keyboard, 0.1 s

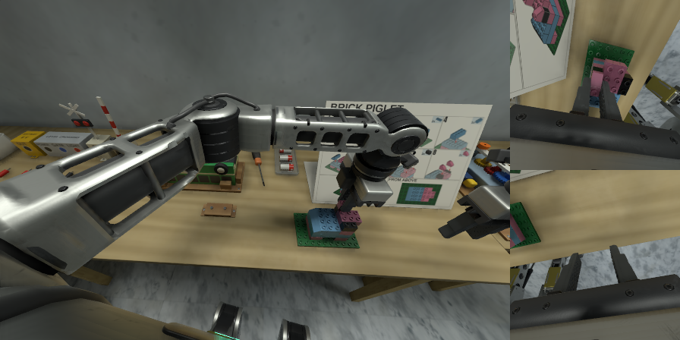R 417 334 146, 0 100 0, 100 0 -3, 46. L 224 364 232, 0 100 0, -4 0 -100, 15. Base. Head 12 46. Camera 465, 0 72 69, 100 0 0

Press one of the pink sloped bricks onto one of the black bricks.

L> r1 z19
